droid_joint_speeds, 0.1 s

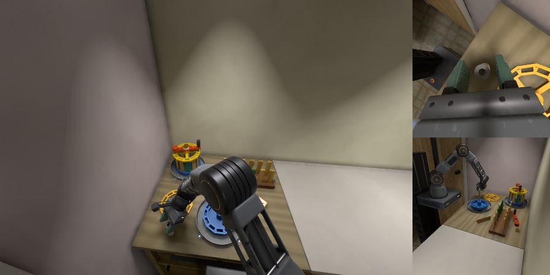R joints -43 41 106 55 50 44, 304 383 87, -44 44 -78, 70 71 0, 48. Torso joints 545. Base. Camera 27 178 769, 80 10 -59, 12 -99 0

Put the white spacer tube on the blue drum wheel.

[-0.01, 0.05, -0.04, 0.01, -0.01, 0.00, 0.48, 0.000, 0.000, 0.000, 0.00]
